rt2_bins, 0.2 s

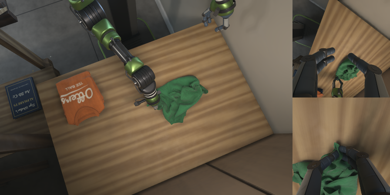R 612 -103 17, 0 0 -100, -100 -7 0, 0, tips 0 -11 145, 12 3 147, -12 5 146. L 463 264 237, 5 0 -100, 94 35 5, 32, tips 0 25 146, 12 -24 147, -12 -24 146. Base. Camera 754 -197 973, -18 8 -98, 44 90 0

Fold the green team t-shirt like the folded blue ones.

0 128 129 134 128 128 128 255 128 128 128 128 128 128 128 128 128 128 128 128 127 128 127 155 128 137 128 128 119 128 128 120 128 128 128 128
